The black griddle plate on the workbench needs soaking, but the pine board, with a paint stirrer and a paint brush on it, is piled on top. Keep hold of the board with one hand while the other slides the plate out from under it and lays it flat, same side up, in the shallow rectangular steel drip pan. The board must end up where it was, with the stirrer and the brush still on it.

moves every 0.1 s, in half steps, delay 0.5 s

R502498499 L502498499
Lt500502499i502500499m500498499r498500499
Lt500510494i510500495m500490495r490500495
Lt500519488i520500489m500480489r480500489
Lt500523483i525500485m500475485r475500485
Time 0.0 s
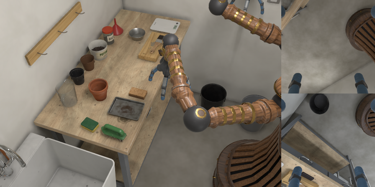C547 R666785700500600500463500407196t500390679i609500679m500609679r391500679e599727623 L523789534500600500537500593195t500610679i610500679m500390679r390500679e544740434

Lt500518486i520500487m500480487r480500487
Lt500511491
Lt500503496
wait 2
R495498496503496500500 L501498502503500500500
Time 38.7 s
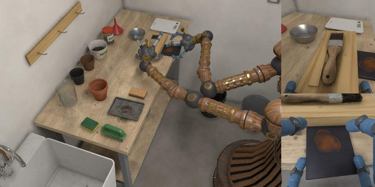C547 R541848686422553533562559553128t500429679i566500679m521576677r425491678e588836562 L496832677510514599570429503195t500631664i630500666m500370666r370500666e560821530

R504494495t500486500i514500500m464515500r484514500 L504494495m500496498r497500498
R504484495493500500500t500483500i517500500m464522498r477515499e492478503 L503494493t500503497i504500498m500496498r495500497
R502478496493500500500t500485500i518500499m467529495r472514496e491470509 L503490493m500499499r497500498
R500480500493498500500t500483500i518500500m470534492r469511494e490464517 L503490493t500505496i506500497m500495498r494500497
R499482506493496500500t500487500i515500500m474536489r480500497e488458525 L505492494m500496498
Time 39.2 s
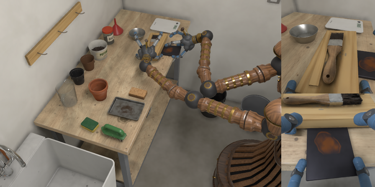C547 R541847686421552533561558554136t500423679i576500679m518578677r422493679e588836563 L496832677510514599570429503195t500629665i629500666m500371666r371500667e560821530

R497486510491496501500t500491500i509500500m480533488r497492502e488454528
R496490512491494501500t500495500m486528487r508490504e489454530 Lt500501499
R495488511494494502500t500498500m496512493e491458526
R500484507m513492505e494466516 L507494495
R500488500m521484509e497480507
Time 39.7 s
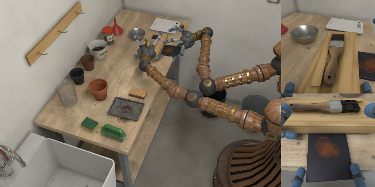C547 R540840687420552531559558556177t500400679i600500679m495596680r390510677e586830565 L496831677510514599570429503195t500634661i635500663m500365663r365500663e560820530

Rm519483509
Rm511490504
R502498499m505496502 L505498494
hold
hold
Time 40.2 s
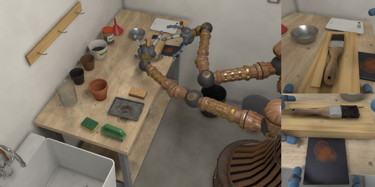C547 R539837690419553525557560557196t500390679i609500679m479628670r390500679e584819570 L496831677510514599570429503195t500637659i638500662m500362662r362500662e560819530

Rm501499500 L507496493
L509496491
hold
hold
hold
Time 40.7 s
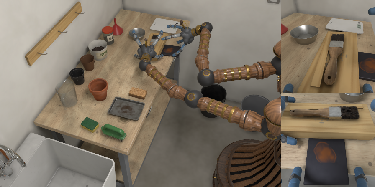C547 R538837690419553525557560557196t500390679i609500679m499611679r390500679e583818570 L496831677510514599570429503195t500637659i638500662m500362662r362500662e560820530

hold
Re498476501
Re496450498
Re496442498
Re498422497
R502496499e497396495 Le506494513
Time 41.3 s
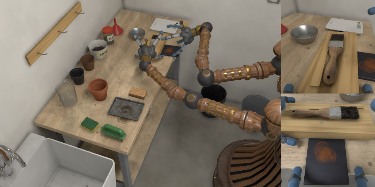C547 R539837690419553525557560557196t500390679i609500679m500610679r390500679e583818570 L496831677510514599570429503195t500637659i638500662m500362662r362500662e559821528

Re498368494
Re503394498
Re506432501
Re506444505
Re509440509
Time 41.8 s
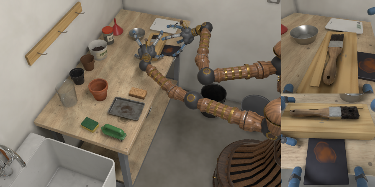C547 R539837690419553525557560557196t500390679i609500679m500610679r390500679e583815570 L496831677510514599570429503195t500637659i638500662m500362662r362500662e559821528

Re510444510
R502498496e511446512
Re508464511
hold
hold
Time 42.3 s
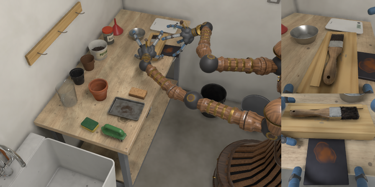C547 R539836690419552525556560557196t500390679i609500679m500610679r390500679e584788569 L496830677510514599570429503195t500637659i638500662m500362662r362500662e559820528

R500496497
hold
hold
R500506497
R499518496
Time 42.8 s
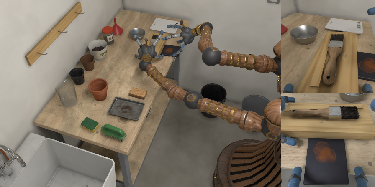C547 R539837690419553525556560557196t500390679i609500679m500610679r390500679e586776571 L496831677510514599570429503195t500637659i638500662m500362662r362500662e559820528

R498524494
R499524496t500503500i498500500m500497500r503500500e496518508
R501518494t500504501i495500502m500495502r505500502e497512507
R502512496t500510502i485500504m499486504r516500504
R502510496t500520504i469500506m497470506r531500506
R500510497498498501500t500523504i465500505m496465505r537500505
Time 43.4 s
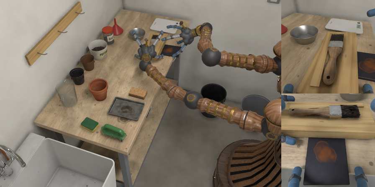C547 R538839689419553525557560557196t500390679i609500679m500610679r390500679e586777571 L496830677510514599570429503195t500637659i638500662m500362662r362500662e559820528

R498508501t500526503i460500501m498460501r546501503
R496504501t500517501i474500499m497467500r541502502
R494502499t500511500i483500499m495469500r540505502 L504498495
R494502499t500503500i495500500m492480500r537504502
R494502502t500495499i508500500m495492499r527504501
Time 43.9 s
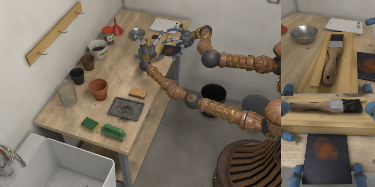C547 R539843689419554525557559557174t500401681i595500683m502595683r398499681e586780570 L496830676510514599570429503195t500637659i638500662m500362662r362500662e559820528

R494504502t500490497i521500497m494504497r514504499
R494504502t500481495i535500495m493519495r499504497
R496506501t500493496i521500495m492512495r507505497
R498508501t500492497i516500496m491519495r503505498 L504498495
R500512500t500500499i504500498m490517496r506506499
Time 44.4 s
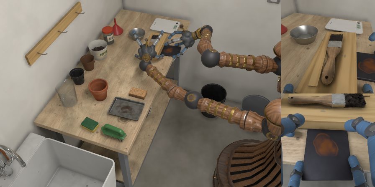C547 R540845688420555522557560557126t500427684i556500684m510573685r409494683e585780572 L496830676509514599570429503195t500637659i638500662m500362662r362500662e559820528

R503512500m488518496r507507499
R500510500t500503500i498500500m490507498r510508501
R503512500t500503500m489507498r512508501 L502498496
R504514499t500505500m488501501r509508502 Lt500497502i497500501m500503501r503500501
Rt500501500i497500500m491494502r510506502 Li496500503m500504503r504500503
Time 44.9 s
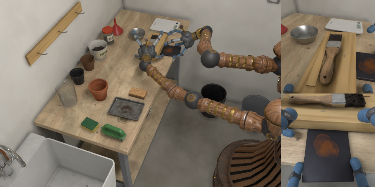C547 R540845688419554523556560558145t500413679i585500680m511578679r408495678e585781572 L496830676510514599570429503195t500637659i638500662m500362662r362500662e559820528

R503516500t500508500i486500500m491482502r520506502 L505500497t500497502i498500501m500502501r502500501
R503516500t500518500i471500499m491468500r534506501 L505502497t500499500i498500501m500502501r502500501
R502514499t500522499i468500498m490464498r540508499 L503502498t500498501i495500503m500506504r505500503
R500510500t500523498i467500495m489457494r548511496 L506502498t500495503i491500506m499510506r509500506
R497506500t500512499i481500497m486463495r544513497 L506500498i491500506m499510506r509500506
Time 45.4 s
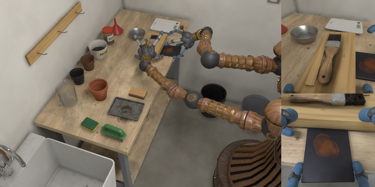C547 R540846688419553523556560558153t500415679i586500679m508587677r410494676e585782572 L496830676510514599570429503195t500637659i637500662m500362662r362500662e559820529

Rt500491501i518500502m491498501r512509502 Lt500495503i492500504m499510506r508500504
R494500499t500481501i530500503m487503500r509512501 L507496495t500500501i503500497m499500499r497500497
Rm485504501r509514502
Rm483502501r511515502 Lm499496497
Ri505500500m482500501r513515502
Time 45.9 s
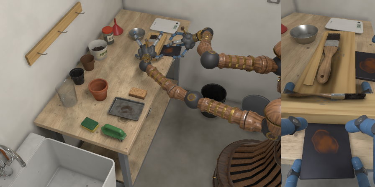C547 R542849688419554523557560557117t500438678i553500677m515574678r417485677e585783572 L496831677509514599570429504195t500632662i631500666m501367664r369500666e559821529

Rm480498501r515516501 L502500496m500499499
R498508501m479497500r517518501
Rm477496501r518519501
Rm476496500r520520501
R498510501m474495500r522521500
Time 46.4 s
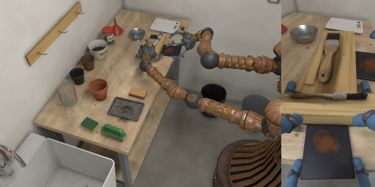C547 R542849688419554523556560557134t500425679i574500679m515578678r416487677e585783572 L496831677510514599570429503195t500630664i630500666m500370666r370500666e559821529

Rm473494500r523523500 L503498498
Rm471492500r525524500
Rm470491500r527525499 L504500499
Rm468490500r528526499
Rm467489500r530528498
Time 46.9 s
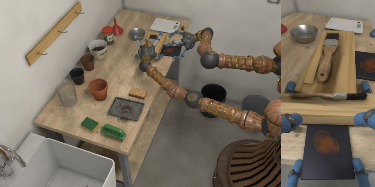C547 R541848688419554523556560558137t500424679i576500679m514580678r416489678e585783572 L496832677510514599570429503195t500630664i631500665m500370665r369500665e560820530

Rm465488499r532529498
Rm463487499r533530497
Rm462485498r535531496
R501514504498504504500t500502500i497500500m477493501r513517501 L503500498500498500500t500497503i496500502r504500502
R503514508491504504500t500512500i482500499m484481501r522511501e501494522 L500502503500494500500t500499501i497500502m500504503r503500502
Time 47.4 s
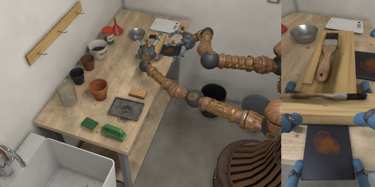C547 R541848687419554523556559558138t500424679i576500679m513581678r416490678e585783572 L496832677510514599570429503195t500630664i631500665m500370665r369500665e561820531

R507516507486504505500t500521498i470500496m486469499r533509499 L496504505500492500500t500497502i493500504m500508505r507500504
R511518502486504508500t500529494i459500490m486456493r550509493 L500504503499494498500t500494503i489500506m500514507r511500506
R517514496489506508500t500517496i475500494m483466496r544511495 L503504498500496500500t500496502i494500503m500508504r506500503
R522508489492508506500t500488502i519500503m484498502r518508500 L505502497501498502500t500498501
R530500484495508503500t500483505i527500507m477498503r521511500 L510504493502500503500t500499501i499500501m499503502r501500501
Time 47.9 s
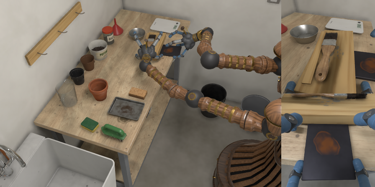C547 R541848688419553523556560557138t500424679i576500679m513581678r415492678e585783572 L496832677509514599570429504195t500630665i630500665m500370665r370500665e560820530

R539498479498508501500m473498503r524514500 L513506491504500509500i498500501m499503502r503499501
R540498477503508498500t500500501i505500501m470493502r530515499 L512508489505500511500t500497502i496500502m499505502r505499502
R533496477510506493500m469489501r533516498e502502462 L510506490504500509500t500497502i495500502m499505503r506499503
R525494480511504492500t500505500i495500500m473500501r504517500 L509502491t500495503i493500503m499508504r508499504
R516496488507502495500t500506499i491500499m478489500r509516500 L505502494i494500503r508498504
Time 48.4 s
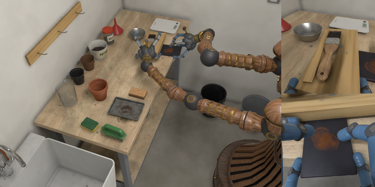C547 R544851688418552523556567549097t500449675i541500673m526565676r420485678e585781574 L494834679504515599570429507195t500624668i621500671m501379670r379501670e559823528

R511502495502502496500t500513497i481500496m481473498r521515499 L503498498t500498501i498500501m499504502r504498502
R509506496t500522493i469500490m485455492r540514495 L504494499501500502500t500499501i498500501m498506502r505497502
Rt500526491i464500485m486445487r552514490 L506490498m498505502
Rt500518493i474500489m484447487 L506488498t500500501i503500499m499502501r502497501
Rt500506498i491500497m481453489r544520492 L505486497t500505498i510500496m499495498r495497498
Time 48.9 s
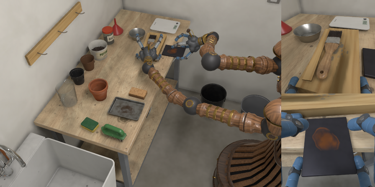C547 R551850684420552531560561552120t500438679i562500679m518577679r422485679e586781565 L496836677504512599575434505195t500621670i616500673m501382672r382502672e557828524

Rt500477509i533500513m482490502r511518502 L504486495t500506497i512500495m499493497r494498497
R502492496t500476509m480482501r523520501 L504488495t500505498i508500496r495498498
Rm478479501r527523501 L504490495t500506496i508500495m499492495r493499495
Rm477473499r533523499 L502492496t500504497i505500497m500495497r495500497
R502500499m475469498r536524497 L502492496t500507494i508500495m500493495r493500495
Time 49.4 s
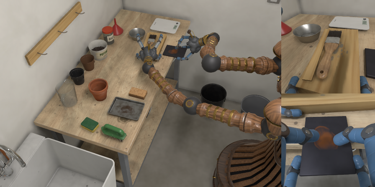C547 R552851683421553532561560551085t500466670i524500666m520571677r425479677e586782564 L497836678504512599575434505195t500618672i613500675m501383673r382502672e558828524

Rm473465496r539526495 L505490497t500502498i503500498m500498498r498500498
Rm471462494r543528493 L503490498t500507494i508500495m500493496r492500496
Rm469458493r546530491 L502490496t500502498i503500498m500497498r497500498
Rm467455491r549532489 L505490497t500506494i508500496m500492496r492500496
Rm465452489r552534487 Lt500504496
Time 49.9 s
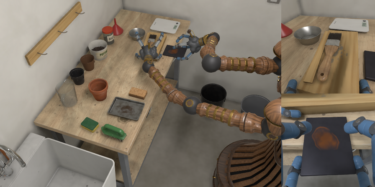C547 R552850683421553532561560552111t500444679i555500679m518575679r424482679e586782563 L497833678504512599575434505195t500627668i626500668m500373668r373500668e557827524

Rm463450487r555536485 L502494496
Rm461447485r558538483
Rm459445483r559539481
Rm457443481r559542481
Rm454442480r558544480
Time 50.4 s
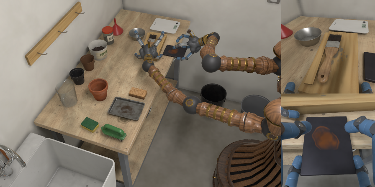C547 R552850683421553532561560552111t500444679i556500679m519574679r425481679e586782564 L497831678504512599575434505195t500633662i634500664m500367664r367500664e557826524

Rm454443481r558544481
hold
L503494493
hold
hold
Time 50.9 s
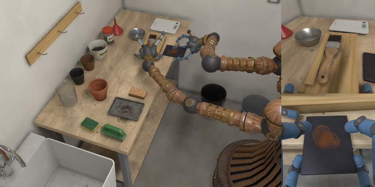C547 R552851683421553532561560552109t500444679i556500679m521572679r427480679e586782564 L497831678504512599575434505195t500637658i638500661m500363662r363500662e557825524

hold
hold
hold
hold
hold
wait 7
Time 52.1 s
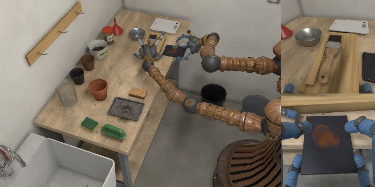C547 R552851683421553532561560552108t500444679i556500679m522571678r428479679e585782564 L496831678504512599575434505195t500637658i638500661m500363662r363500662e557825523

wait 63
L504496492
L500494486
L494492477500500497500
R502490496 L488488462498502494500
R502486496 L481486449498504494500
R500478497499500498500 L477484440498506494500
R497466500498500497500 L476482439495506493500
R494450502498500494500e507470500 L481472435494502495500
R491442504498500494500e509462499 L489464429493496497500
R487438506498500494500e508468501 L496454422490492497500
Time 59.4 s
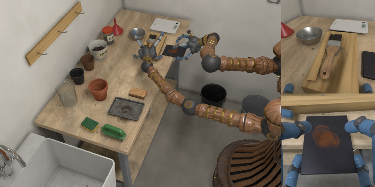C547 R552851683421553532561560552108t500444679i556500679m522571678r428479679e586782564 L495830674504512599574433505195t500637658i638500661m500363662r363500662e554826519

R481438508497500492500e509470506 L504444419489488498500
R474440511497500492500e508472504 L510436417486486500500
R468442513497500492500e506478508 L512434413484486499500
R462450515497500492500e504486512 L513434410484486499500
R454456518497502492500e502490516 L510438410486486500500
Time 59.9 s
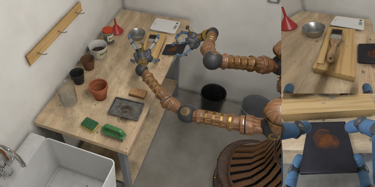C547 R550842684423557531563558551108t500444679i556500679m523571678r428479679e587775563 L488824657506517598570429508195t500637658i638500661m500363662r363500662e546823503

R449462519498502494500 L506452405487486499500
R449466521498500494500 L503466400489488498500
R457464518498500494500 L500478397492490499500
R466458514499500496500 L499486395494492499500
R481446508e495510518 L500488392496492498500
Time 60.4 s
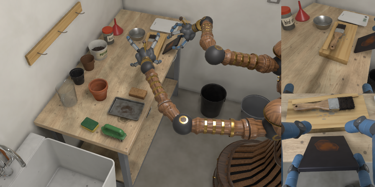C547 R541828688428564528568555549107t500444679i556500679m524570678r428479679e589768565 L489809634492529595567430527195t500637658i638500661m500363662r363500662e538801472

R491436501500500500500e494516512 L500488390496492498500
R496436491 L500486392496492498500
R498438480 L498488394496490498500
R492448464 L498488394495490496500
R483460448 L498488394494492499500
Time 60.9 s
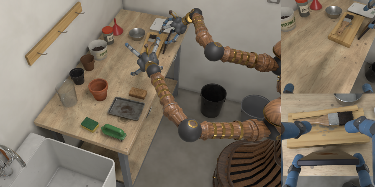C547 R528820693433569527572551547107t500444679i556500679m524570678r428479679e589766571 L489802606481537591562433541195t500637658i638500661m500363662r363500662e543778444

R474474432 L497490392496492498500
R467484418 L498490394496492498500
R463488413 L498490394496490498500
R465490412 L498488394496490498500e543500440
R465490412 L498488396496492498500
